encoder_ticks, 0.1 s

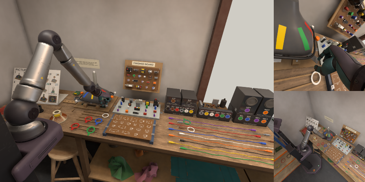R joints -1 45 -16 109 17 -10 6, 568 -131 79, 4 -1 -100, 87 -50 4, 11, tips 15 28 124, 15 63 124, 6 44 74, -10 40 66, -22 39 59. Torso joints 683. Base. Camera -330 -552 708, 87 16 -46, 20 -98 3
2041,2560,1869,3284,2237,1936,2115,11,15,28,124,15,63,124,6,44,74,-10,40,66,-22,39,59,683,0,0,2048

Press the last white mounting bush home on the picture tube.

2029,2540,1854,3286,2239,1981,2109,16,15,28,124,14,75,127,6,44,74,-10,40,66,-21,39,60,682,0,0,2048
